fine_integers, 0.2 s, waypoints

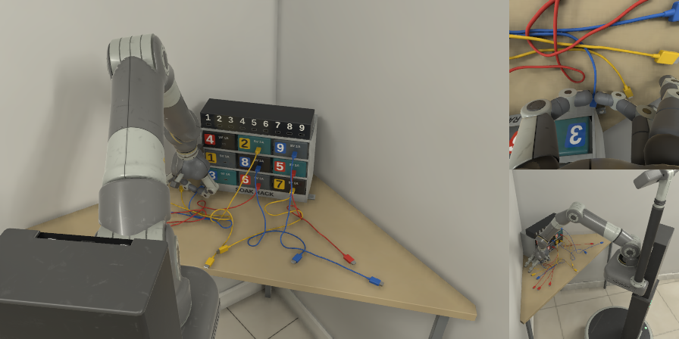R 727 82 20, 22 -3 -97, 34 94 5, 3, tips 0 -15 158, 30 112 167, 0 11 159, -30 109 169. Base. Camera -419 -238 955, 80 10 -59, 12 -99 -1
72722,8193,1952,5097,28679,84,255,0,-1527,15793,3034,11195,16681,0,1059,15944,-3034,10930,16918,0,0,0

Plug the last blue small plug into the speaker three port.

72188,8245,3593,5091,28699,50,0,0,-1327,15692,3034,10437,17131,0,859,15844,-3034,10839,16962,-1,0,-2
